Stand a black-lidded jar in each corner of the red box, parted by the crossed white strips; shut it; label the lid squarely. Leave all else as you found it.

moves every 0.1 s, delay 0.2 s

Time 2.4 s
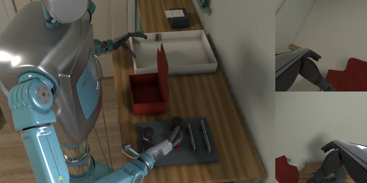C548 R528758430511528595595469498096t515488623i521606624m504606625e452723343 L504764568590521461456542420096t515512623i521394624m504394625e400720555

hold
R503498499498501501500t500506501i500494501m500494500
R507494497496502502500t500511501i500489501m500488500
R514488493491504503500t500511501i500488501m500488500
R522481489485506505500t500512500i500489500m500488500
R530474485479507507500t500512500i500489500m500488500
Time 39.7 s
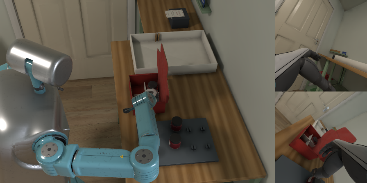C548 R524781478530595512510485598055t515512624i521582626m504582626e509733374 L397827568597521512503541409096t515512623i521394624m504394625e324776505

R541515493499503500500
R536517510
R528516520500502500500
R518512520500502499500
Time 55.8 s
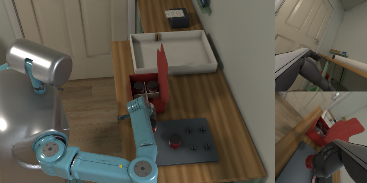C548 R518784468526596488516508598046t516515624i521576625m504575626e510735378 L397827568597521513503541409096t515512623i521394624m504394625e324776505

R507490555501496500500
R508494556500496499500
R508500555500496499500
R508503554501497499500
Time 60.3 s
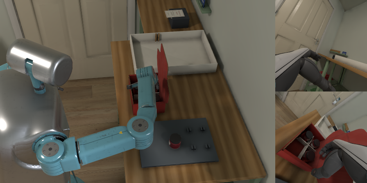C548 R522783501527596492509506599054t515512624i521581625m504582626e508736409 L397827568597521512503541409096t515512623i521394624m504394625e324776505

R506506445499504501500e504499447
R515508447499504501500e501503450
R522509450500504500500e498506453
R530512454499504500500e496507460
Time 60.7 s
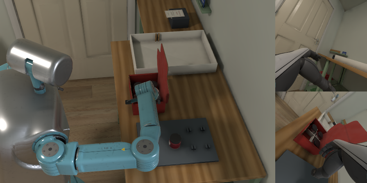C548 R525784478527596490514506599054t515512624i521581625m504582625e510736387 L397827568597521512503542409096t515512623i521394624m504394625e324776505

R536510460499504500500e495505468
R537509467500504501500
R534508474500503501500
R526506482500502500500
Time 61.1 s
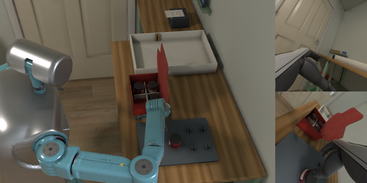C548 R539788461526596488520507598054t515512624i521581625m504582625e509739373 L397827568597521512503541409096t515512623i521394624m504394625e324776505

R517504489
R508501495
hold
hold
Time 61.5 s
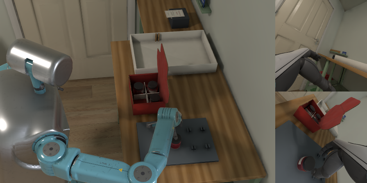C548 R547790456525596488522507597054t515512624i521581625m504582625e508740370 L397827568597521513503541409096t515512623i521394624m504394625e324776505

hold
R500500500500501500500
R500501500t500497500i500503500m500503500
R499503500t500496500i500504500m500504500
R497507499
R496513498
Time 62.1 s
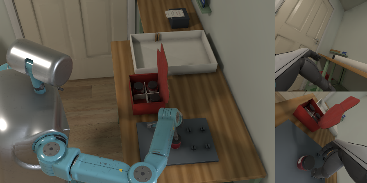C548 R547790456525596488522507597057t515511624i521583625m504583625e508740370 L397827568597521513503541409096t515512623i521394624m504394625e324776505

R496518497
R498519498
R499518499
R499514500
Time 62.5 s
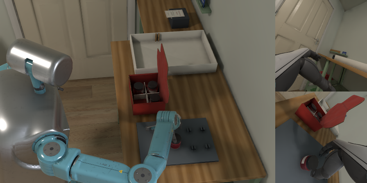C548 R546796455525596488522507597062t515508624i521585625m504585625e508743369 L397827568597521513503541409096t515512623i521394624m504394625e324776505

R499509500
R500504500
hold
hold
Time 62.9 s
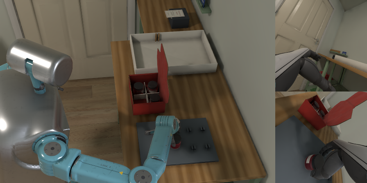C548 R545801455525596488522507597062t515508624i521585625m504585625e508745369 L397827568597521513503541409096t515512623i521394624m504394625e324776505

R500500500
hold
Rt500506500i500495500m500495500
hold
Rt500506500i500495500m500495500
Rt500499500i500495500m500495500
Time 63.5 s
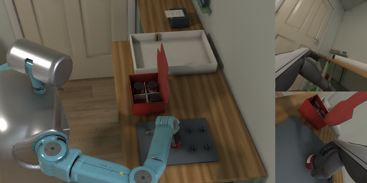C548 R545801455525596488522507597053t515513624i521581625m504581625e508745369 L397827568597521513503541409096t515512623i521394624m504394625e324776505

Rt500498500i500495500m500495500
Ri500499500m500496500
Ri500501500m500496500
Rm500496500
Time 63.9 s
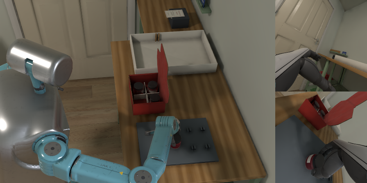C548 R545801455525596488522506597050t515511624i521578626m505576625e508745369 L397827568597521513503541409096t515512623i521394624m504394625e324776505

Rt500503500i500498500m499500500
Rt500510499i500493499m500499499
Rt501516498i500490498m500497499
Rt501516498i500490498m500495499
Rt501516498i499489498m500493499
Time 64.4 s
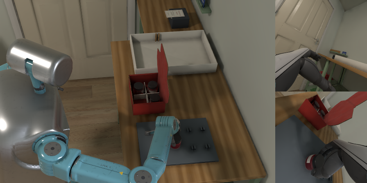C548 R545801455525596488522507597046t515514624i521576625m504575625e508745369 L397827568597521513503541409096t515512623i521394624m504394625e324776505

R500498500
R499494501t501516498
R498487502e501490501
R494480506500499500500
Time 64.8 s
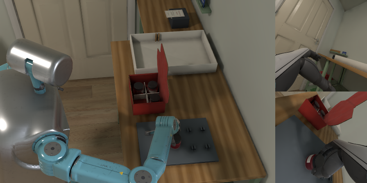C548 R545800455525596488522507597046t515514624i521575625m504574625e508745369 L397827568597521513503541409096t515512623i521394624m504394625e324776505

R487474513500498500500
R479473521499498500500
R473473529500497500500
R468476534500496500500
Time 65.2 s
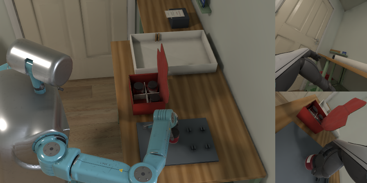C548 R540791460526596488521507598046t515514624i521575625m504574625e509740372 L397827568597521513503542409096t515512623i521394624m504394625e324776505

R467478537500496500500
R467481540500497500500e503487535
R469484543500497500500e502487539
R471488545500496500500t500517498e500490543
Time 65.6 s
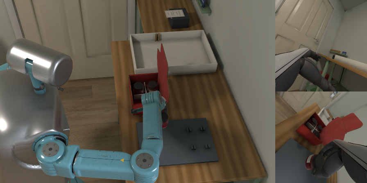C548 R527782475526596489516507599046t515514624i521575625m504574625e510735384 L397827568597521513503541409096t515512623i521394624m504394625e324776505

R473493546500496500500e497494546
R475496548501496500500e494497546
R476501549501496500500e491500548
R479506547500496500500e489503546
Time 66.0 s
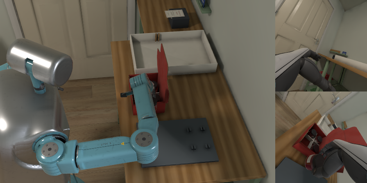C548 R515778494527596490510507599046t515514624i521575625m504574625e509732403 L397827568597521513503541409096t515512623i521394624m504394625e324776505

R482508542500497500500e488505540
R486507533501498500500e489504531
R491504522501498500500
R495502512
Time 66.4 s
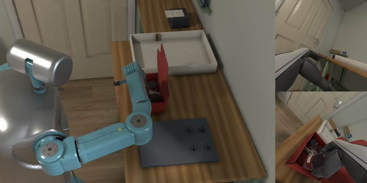C548 R507781511527596491506507600046t515514624i521575625m504574625e504734419 L397827568597521513503541409096t515512623i521394624m504394625e324776505

R498501505
hold
hold
hold
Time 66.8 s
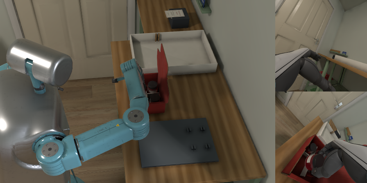C548 R506782514527596492505507600046t515514624i521575625m504574625e503734422 L397827568597521513503541409096t515512623i521394624m504394625e324776505

R500503500
R500509500
R500519500
R500527500t499517498
R500533500
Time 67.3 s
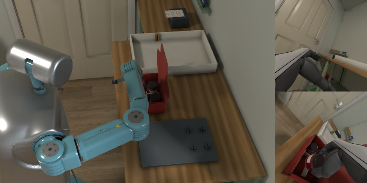C548 R506786514527596492505507600046t515514624i521575625m504574625e503736422 L397827568597521513503541409096t515512623i521394624m504394625e324776505

R500534500
R500530500
R500523500
R500515500
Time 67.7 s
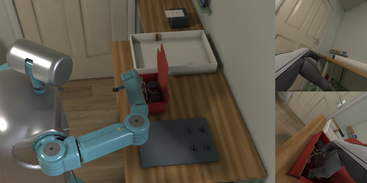C548 R506799514527596492505507600046t514514624i521575625m504574625e502744423 L397827568597521513503541409096t515512623i521394624m504394625e324776505

R500508500e499501501
R500503500
hold
hold
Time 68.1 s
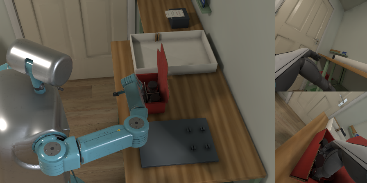C548 R506804514527596492505506600046t514514624i521575625m504574625e502746423 L397827568597521513503541409096t515512623i521394624m504394625e324776505

Rt501513498i500493499m501495498
Rt500504500i500498500m500498500
Rt500499500i500501500m500501500
Rt500499500i500501500m500501500
Rt500499500i500502500m500502500
R500501500t500498500i500502500m500502500
Rt500497500i500503500m500503500
Rt500498500i500503500m500504500
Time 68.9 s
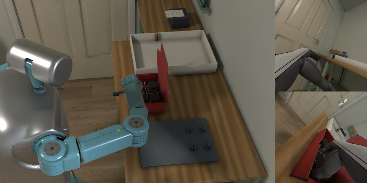C548 R506804514527596492505507600051t514511624i521578625m504577625e502746423 L397827568597521513503541409096t515512623i521394624m504394625e324776505

Rt501501500m500504500
Rt501502500
R500499500t501502500i500501500
R500493500
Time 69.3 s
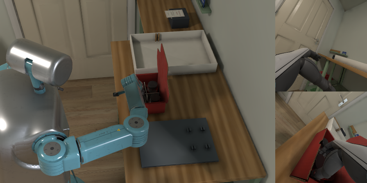C548 R506804514527596492505507600055t514510624i521580625m504581625e502746423 L397827568597521513503541409096t515512623i521394624m504394625e324776505

R500485500
R500473499
R501464497
R502462489500497499500t500501500
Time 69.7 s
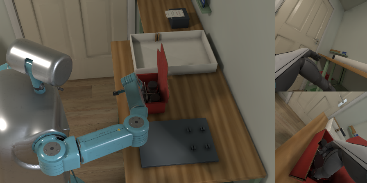C548 R506798514527596492505506600055t515511624i521581625m504581625e502743422 L397827568597521513503541409096t515512623i521394624m504394625e324776505

R502465479501492499500
R501477465502487499500e515489459
R500492454503483499500e516497445
R497507448503480499500
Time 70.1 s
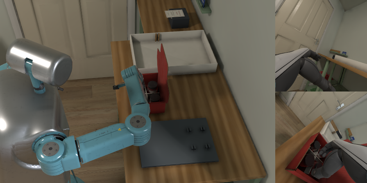C548 R507785508529596496498505600054t515512624i521581625m504581625e507737412 L397827568597521512503541409096t515512623i521394624m504394625e324776505

R494517446503478499500
R492523452503480499500
R493524461503483499500
R495521473501487499500
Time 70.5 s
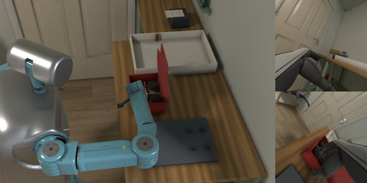C548 R506788488530595509470501595054t515512624i521581625m504581625e511741388 L397827568597521512503541409096t515512623i521394624m504394625e324776505

R497515484500492500500
R498508493500496500500
hold
hold
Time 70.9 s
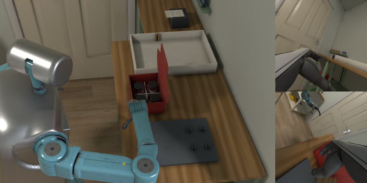C548 R504795478529594516455499589054t515512624i521581625m504581625e510746379 L397827568597521512503541409096t515512623i521394624m504394625e324776505

R501500500
hold
R500498500 L500499500
R500494500e497500499 L500494500e499496499
R500487500e494498499 L500488500e498491498
R500481500e492494499 L500482500e497486498
